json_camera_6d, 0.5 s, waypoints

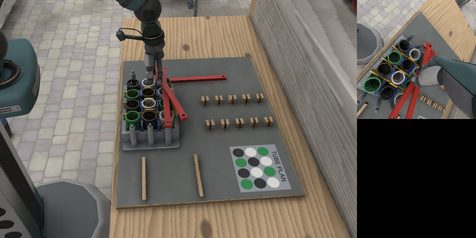R -70 -114 1047, 9 98 17, 9 -18 98, 0, tips 32 59 114, 21 43 63, 5 48 120. Base. Camera 843, 2 -70 -71
{"arm": {"position": [-0.070, -0.114, 1.047], "rotation": [-0.992, 0.070, 0.106, 0.092, -0.180, 0.979], "gripper": 0.000, "thumb": [0.032, 0.059, 0.114], "index": [0.021, 0.043, 0.063], "middle": [0.005, 0.048, 0.120]}, "base": [0.000, 0.000, 0.000]}

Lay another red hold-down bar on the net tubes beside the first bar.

{"arm": {"position": [-0.060, -0.122, 1.045], "rotation": [-0.909, -0.105, 0.404, 0.417, -0.218, 0.882], "gripper": 0.000, "thumb": [0.032, 0.063, 0.112], "index": [0.021, 0.041, 0.064], "middle": [0.005, 0.048, 0.120]}, "base": [0.000, 0.000, 0.000]}
